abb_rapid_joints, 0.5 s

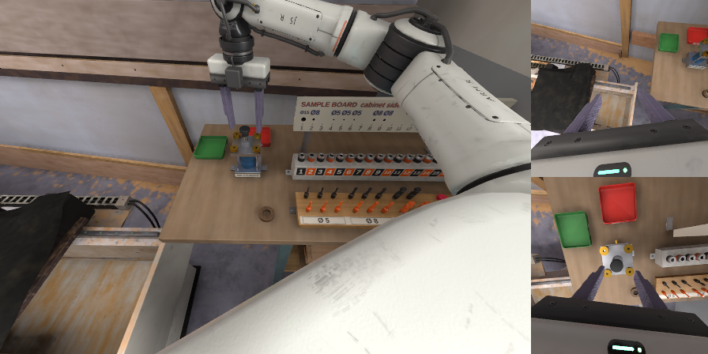R joints 99 28 -85 71 -85 101 85, 555 -177 197, 0 0 -100, -65 -76 0, 69. L joints 105 71 -65 118 -86 98 38, 450 310 325, 49 -9 -87, -17 -99 1, 85. Torso joints 345. Base. Head -26 50. Camera 139 -34 489, 57 -29 -77, -45 -90 0
T_ROB_R: MoveAbsJ [99.1,27.8,-85.2,71.3,-85.4,101.2,85.0], vmax, fine, tool0;
T_ROB_R: g_MoveTo 69.5;
T_ROB_L: MoveAbsJ [104.7,71.2,-65.2,117.7,-85.7,97.9,37.9], vmax, fine, tool0;
T_ROB_L: g_MoveTo 84.5;
Set_torso [344.7];
Set_base [0.0,0.0,0.0];
Set_head [-26.5,50.1];

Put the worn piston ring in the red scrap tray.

T_ROB_R: MoveAbsJ [94.0,39.7,-85.9,104.0,-85.4,95.6,101.5], vmax, fine, tool0;
T_ROB_L: MoveAbsJ [104.4,71.5,-65.3,118.1,-85.9,97.4,37.9], vmax, fine, tool0;
Set_torso [347.8];
Set_base [0.1,0.0,0.0];
